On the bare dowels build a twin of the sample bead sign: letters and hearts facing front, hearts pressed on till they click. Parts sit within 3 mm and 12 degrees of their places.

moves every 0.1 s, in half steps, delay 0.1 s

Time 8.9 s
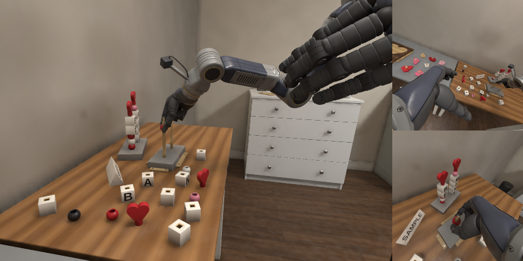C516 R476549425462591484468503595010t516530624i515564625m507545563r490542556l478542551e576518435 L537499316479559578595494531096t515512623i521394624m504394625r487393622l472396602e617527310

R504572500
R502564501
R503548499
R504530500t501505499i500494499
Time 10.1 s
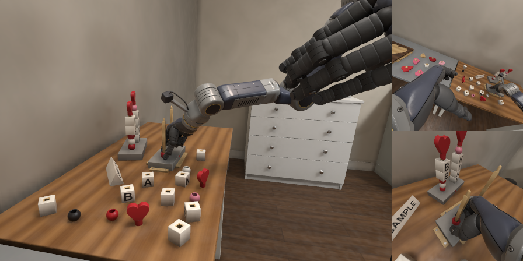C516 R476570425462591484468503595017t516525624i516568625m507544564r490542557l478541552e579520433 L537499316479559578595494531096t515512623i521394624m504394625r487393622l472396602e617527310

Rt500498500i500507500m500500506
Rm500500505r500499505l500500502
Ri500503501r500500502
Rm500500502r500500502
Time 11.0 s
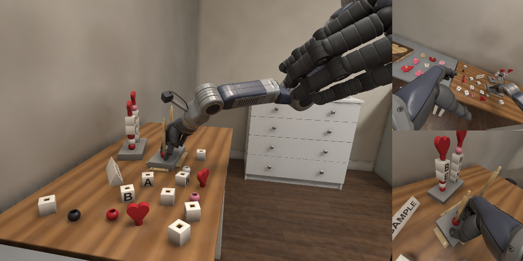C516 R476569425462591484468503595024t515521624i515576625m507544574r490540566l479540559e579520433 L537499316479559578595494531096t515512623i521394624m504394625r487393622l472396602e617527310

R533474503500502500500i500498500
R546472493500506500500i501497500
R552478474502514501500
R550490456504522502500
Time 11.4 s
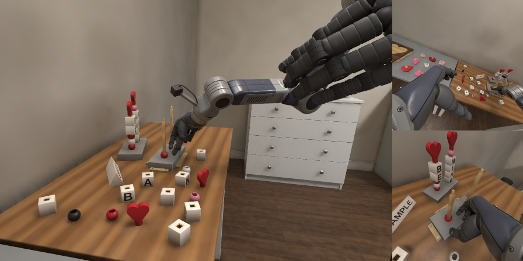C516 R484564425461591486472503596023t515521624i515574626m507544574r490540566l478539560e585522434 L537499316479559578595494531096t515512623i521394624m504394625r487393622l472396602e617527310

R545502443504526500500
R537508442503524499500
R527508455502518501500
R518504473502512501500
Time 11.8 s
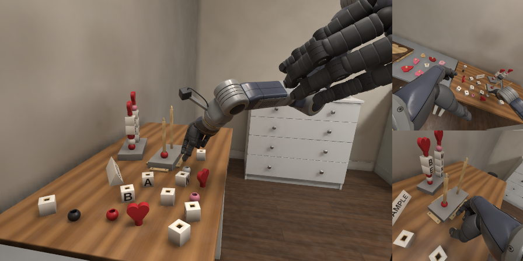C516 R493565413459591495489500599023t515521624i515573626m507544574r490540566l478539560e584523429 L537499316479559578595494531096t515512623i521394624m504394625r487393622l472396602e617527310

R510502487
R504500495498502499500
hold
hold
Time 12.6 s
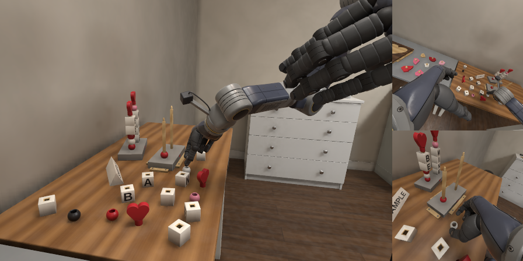C516 R494567410459591497493500600023t515521624i515573626m507544574r490540566l478539560e583522427 L537499316479559578595494531096t515512623i521394624m504394625r487393622l472396602e617527310

R503532499
R503532499
R502524501
R502512501
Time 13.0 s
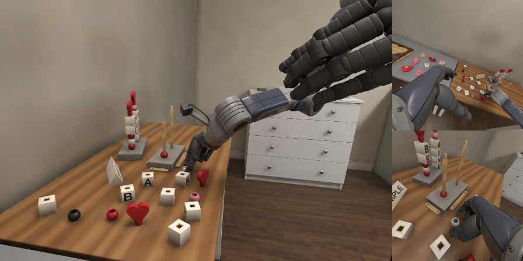C516 R494574410459591497493500600023t515521624i515573626m507544574r490540566l478539560e583522426 L537499316479559578595494531096t515512623i521394624m504394625r487393622l472396602e617527310

R502504501
hold
hold
Rt500504500i500495500
hold
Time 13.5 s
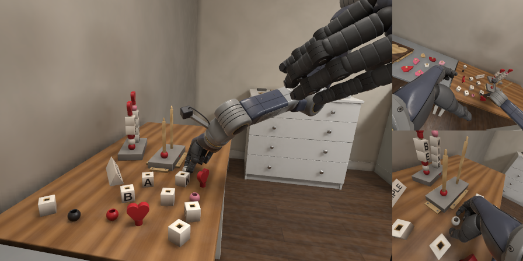C516 R494576410459591497493500600023t515521624i515573626m507544574r490540566l478539560e583522426 L537499316479559578595494531096t515512623i521394624m504394625r487393622l472396602e617527310

Rt500504500i500495500
Rt500504500i500494500
Rt500504500i500494500
Rt500504500i500494500
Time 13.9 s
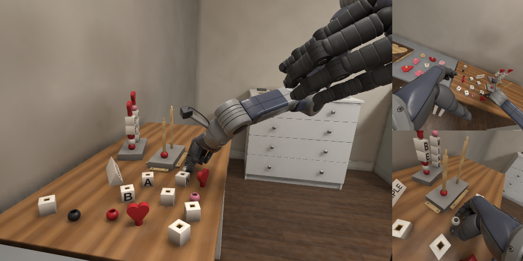C516 R494576410459591497493500600014t516526624i516565626m507544574r490540566l478539560e583522426 L537499316479559578595494531096t515512623i521394624m504394625r487393622l472396602e617527310

Rt499504500i500494500
Rt500503499i501496498
Rt500507498i501492497m500500497r500501498l501501498
Rt501509498i501492497r500500497
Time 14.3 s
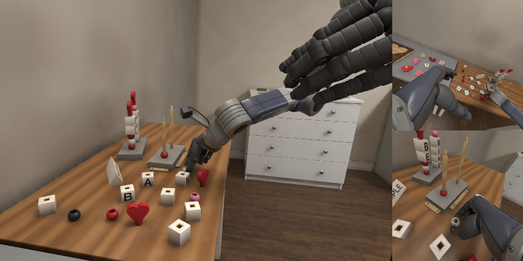C516 R494575410459591497493500600011t515527625i516562626m507544574r490540566l478539560e583522426 L537499316479559578595494531096t515512623i521394624m504394625r487393622l472396602e617527310

R502498501t500506499i500495499m500500497r500500497l501500497
R502484501t500504499i500497499m500500497r500500497l500500498
R501464503m500500497r500500497l500500498
R493438508500496500500t501504499r500501498l500501498e493496512
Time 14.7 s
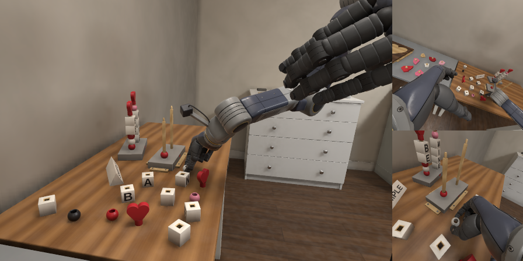C516 R494573410459591497493500600011t515527624i515562625m507544570r490540562l479540556e583522426 L537499316479559578595494531096t515512623i521394624m504394625r487393622l472396602e617527310

R483418515500492500500
R473406524500488500500
R466402531500486500500
R463402532500486500500
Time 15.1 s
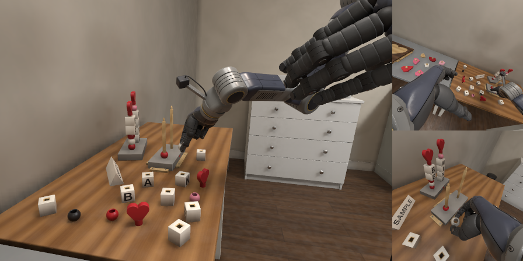C516 R491558413460591495488500599011t515527624i515562625m507544568r490541561l479541555e581522429 L537499316479559578595494531096t515512623i521394624m504394625r487393622l472396602e617527310

R463406532500484500500
R460418535502482501500e464478524
R459434537502484501500
R466458531499486502500
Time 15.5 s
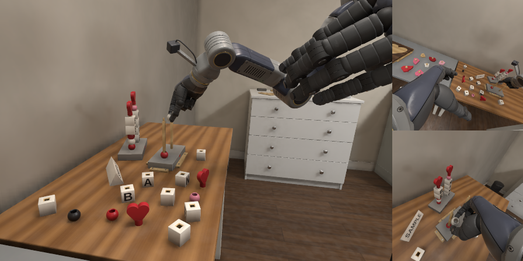C516 R481536421461591490474500597011t515527624i515562625m507544568r490541561l479541555e575518433 L537499316479559578595494531096t515512623i521394624m504394625r487393622l472396602e617527310

R476482521499490502500
R488494513500494500500
R496496505
hold
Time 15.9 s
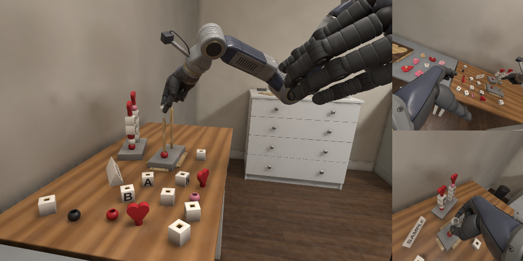C516 R476532426462591487468500595011t515527624i515562625m507544568r490541561l479541555e572515436 L537499316479559578595494531096t515512623i521394624m504394625r487393622l472396602e617527310

hold
hold
R502504501501500503500
R503510499
R503516499503500503500
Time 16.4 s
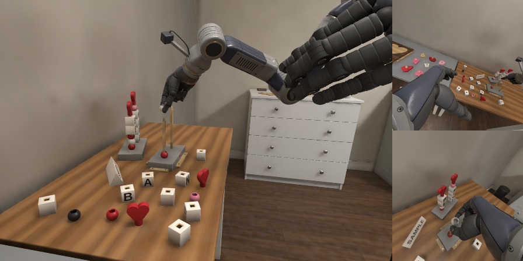C516 R476533425461591487468500595011t515527624i515562625m507544568r490541561l479541555e572515436 L537499316479559578595494531096t515512623i521394624m504394625r487393622l472396602e617527310

R504522500503500503500
R504526500503500503500
R502526501
R502534501
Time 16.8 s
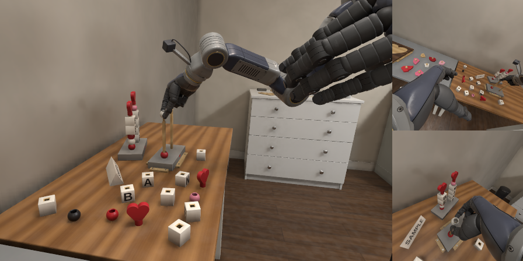C516 R476537425459591488468498595011t515527624i515562625m507544568r490541561l479541555e574517436 L537499316479559578595494531096t515512623i521394624m504394625r487393622l472396602e617527310

R502546501
R502562501
R503572499
R503574499e509504499
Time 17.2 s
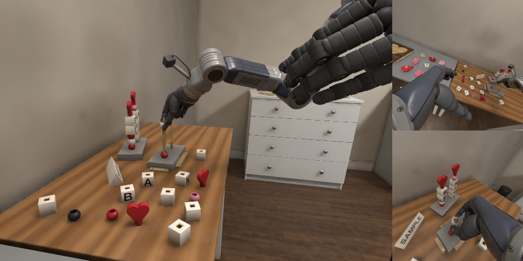C516 R476548426459591489468497595011t516527624i515563625m507544568r490541561l479541555e577519435 L537499316479559578595494531096t515512623i521394624m504394625r487393622l472396602e617527310

R503570499
R502552501t500505499i501495499m500500499r500501499
R503532499t500504499i501496499
R503514499500500500500t500501500i500499500r500500499
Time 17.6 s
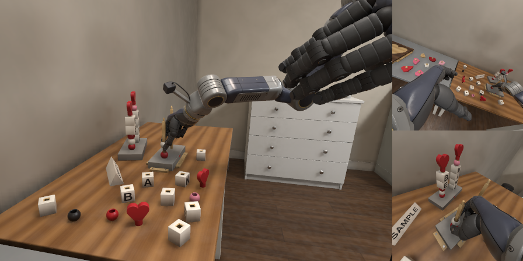C516 R476563426459591489468497595011t516528624i515563625m507544568r490541561l479541555e579520434 L537499316479559578595494531096t515512623i521394624m504394625r487393622l472396602e617527310

Rt500499500i500501500m500500501r500499501
Rt500497500i500502500
Rt500496500i500503500
Rt500495500i499504500
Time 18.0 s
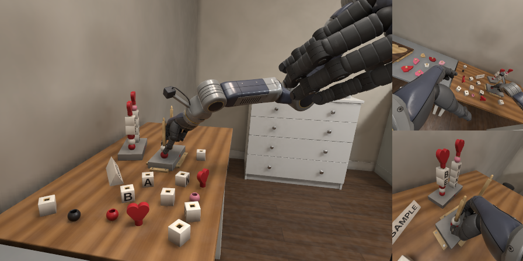C516 R476565425459591489468497595013t515527624i515565625m507544568r490540561l479540555e580520434 L537499316479559578595494531096t515512623i521394624m504394625r487393622l472396602e617527310

Rt500496500i500507500m500500502r500500502l500500502
Rt500497500i500506500m500499503l500498503
Rm499499504r500500503
Rm499500503l501499503
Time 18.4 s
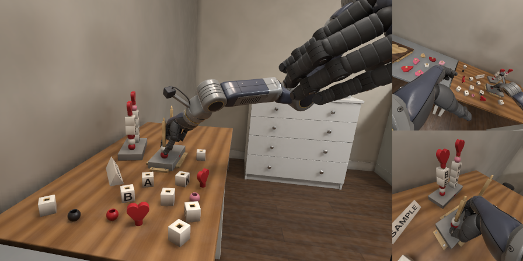C516 R476565425459591489468497595021t515522624i515571625m507544570r490540563l478540556e580520434 L537499316479559578595494531096t515512623i521394624m504394625r487393622l472396602e617527310

Rm500500502r500500502
Rr500500502
Rm500500501
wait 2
R511490505
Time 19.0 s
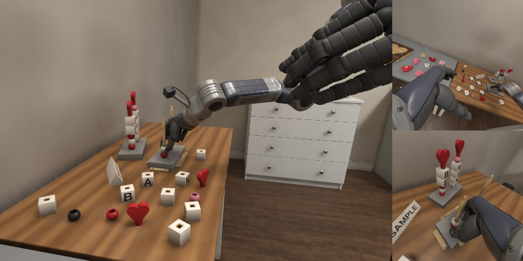C516 R476565425459591489468497595022t515521624i515573625m506543574r490540566l479539559e580520434 L537499316479559578595494531096t515512623i521394624m504394625r487393622l472396602e617527310

R523478507
R537470504500496500500
R543468496500490500500t500496500i500503500
R537478478500480500500
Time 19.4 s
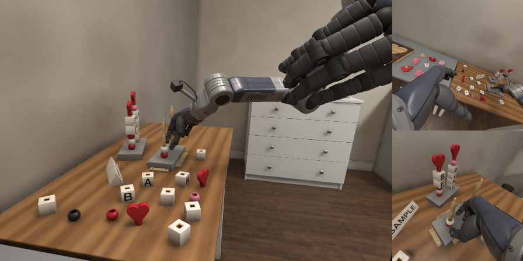C516 R482560426459591488465497594022t515521624i515573625m506543574r490540566l479539559e584522434 L537499316479559578595494531096t515512623i521394624m504394625r487393622l472396602e617527310

R525490460500472500500
R517498447498468499500
R514502443498466499500
R513504443500464500500
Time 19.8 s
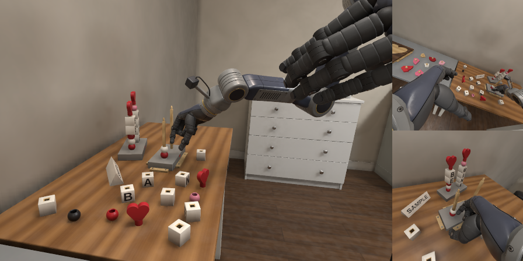C516 R487558416463591479446497584027t515517624i515576625m506543574r490540566l479539559e592525433 L537499316479559578595494531096t515512623i521394624m504394625r487393622l472396602e617527310

R513502441500464500500
R515504441498464499500e509502506
R513504441498464499500
R513502443500464500500
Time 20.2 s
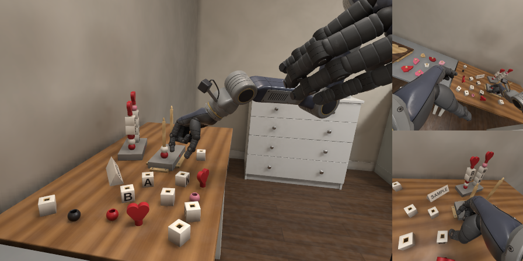C516 R489559403471591470425498567027t515517624i515576625m506543574r490540566l479539559e596526433 L537499316479559578595494531096t515512623i521394624m504394625r487393622l472396602e617527310

R513502441500464500500
R513504441498464499500
R512504440498464499500
R511502442500466500500
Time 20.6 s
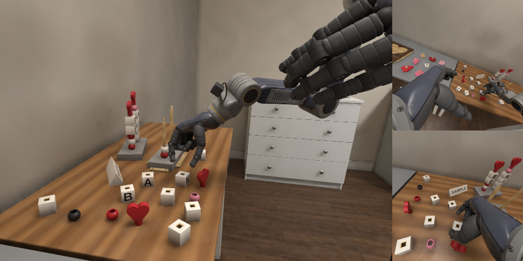C516 R492560389481591463410499544027t515517624i515576625m506543574r490540566l479539559e596526434 L537499316479559578595494531096t515512623i521394624m504394625r487393622l472396602e617527310

R513502443500466500500
R513504441498464499500
R512504440498464499500
R512502440500464500500e462486513
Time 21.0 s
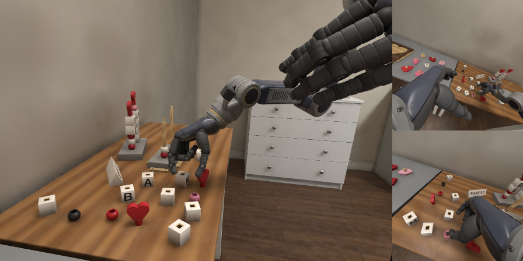C516 R495561376492591459402499518027t515517624i515576625m506543574r490540566l479539559e592525435 L537499316479559578595494531096t515512623i521394624m504394625r487393622l472396602e617527310

R513502443501466498500e458484513
R511502446501468498500e458482507
R510502448500470500500e462484504
R510500461498476499500
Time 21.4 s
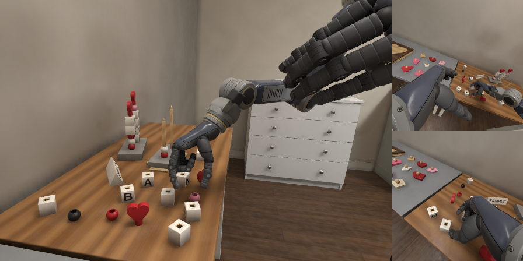C516 R497562363503591459400500492027t515517624i515576625m506543574r490540566l479539559e584521437 L537499316479559578595494531096t515512623i521394624m504394625r487393622l472396602e617527310

R507500477498486499500
R505498489500494500500
R503498497500498500500
R502498501
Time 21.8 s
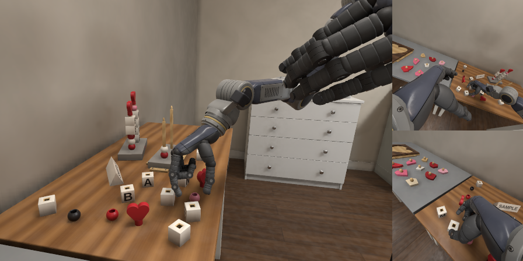C516 R498562358507591459401500483027t515517624i515576625m506543574r490540566l479539559e579520437 L537499316479559578595494531096t515512623i521394624m504394625r487393622l472396602e617527310

hold
hold
R502504501
R502512501
R502524501
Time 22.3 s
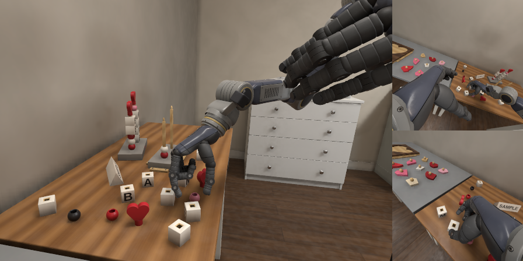C516 R498563358507591459401500483027t515517624i515576625m506543574r490540566l479539559e579520437 L537499316479559578595494531096t515512623i521394624m504394625r487393622l472396602e617527310

R502532501
R502536501
R504536502
R503526503
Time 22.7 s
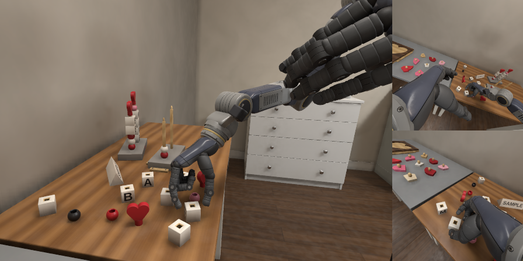C516 R498570358508591459401500483027t515517624i515576625m506543574r490540566l479539559e580520436 L537499316479559578595494531096t515512623i521394624m504394625r487393622l472396602e617527310

R501516503
hold
hold
hold
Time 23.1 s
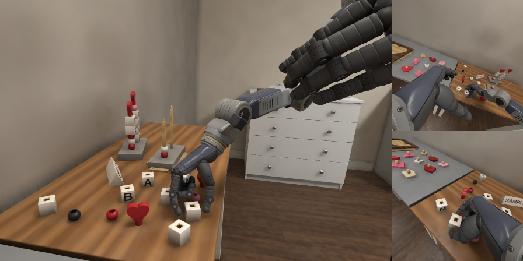C516 R498574358507591459401500483027t515517624i515576625m506543574r490540566l479539559e580520435 L537499316479559578595494531096t515512623i521394624m504394625r487393622l472396602e617527310

Rt500505500i500495500
hold
Rt500505500i500495500
Rt500504500i500495500
Rt500503500i500495500
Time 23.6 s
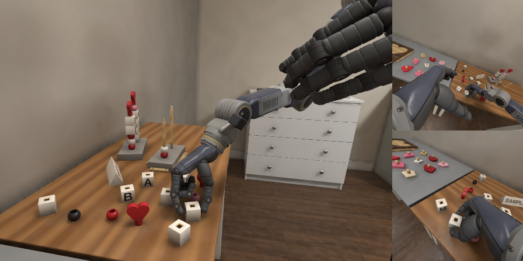C516 R498574358507591459401500483020t515522624i515571626m506543574r490540566l479539559e580520435 L537499316479559578595494531096t515512623i521394624m504394625r487393622l472396602e617527310

Rt500503500i500495500
Rt500503500i500495500
Rt500501500i500497499
Rt500506499i500493498m500500499r500500499l500500499
Rt501512497i502488496m500500497r500500497l500500497
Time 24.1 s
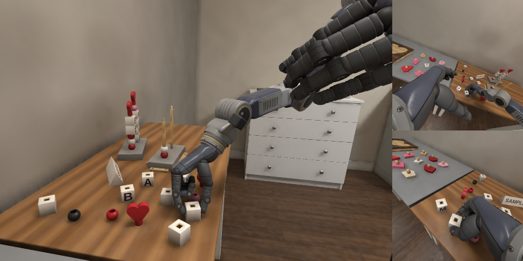C516 R498573358507591459401500483016t515524624i515567626m506543574r490540566l479539559e580520435 L537499316479559578595494531096t515512623i521394624m504394625r487393622l472396602e617527310

R502492501t501515496i502487496
R502478501t501515496i502486496m500500497r500500497l501500497
R501460509499504502500m500500497r500500497l501501497
R498446521500512500500m500500497
